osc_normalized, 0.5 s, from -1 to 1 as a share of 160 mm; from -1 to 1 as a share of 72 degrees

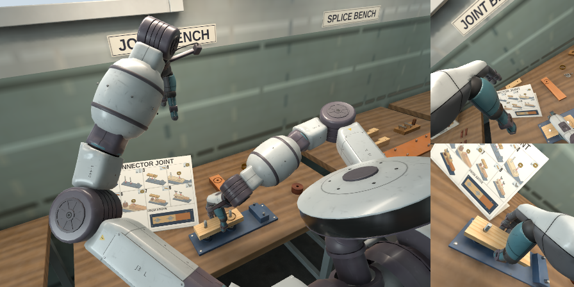R 631 72 933, -1 0 -100, 100 0 -1, 52, tips 21 21 153, 34 94 154, 9 94 154. L 720 182 1407, 0 0 -100, -100 0 0, 119, tips 21 14 152, 30 -130 154, 6 -130 154. Base. Camera -76 387 1702, 80 -37 -48, -45 -89 -7

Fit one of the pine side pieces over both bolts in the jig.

[-0.002, -0.001, -0.166, 0.001, -0.005, -0.009, 0.37, 0.000, 0.000, 0.000, 0.000, 0.000, 0.000, 0.000, 0.000, 0.000, 0.000, 0.000, 0.000, 0.000, 0.000, 0.000, -1.00, 0.000, 0.000, 0.000, 0.000, 0.000, 0.000, 0.000, 0.000, 0.000, 0.000, 0.000, 0.000]
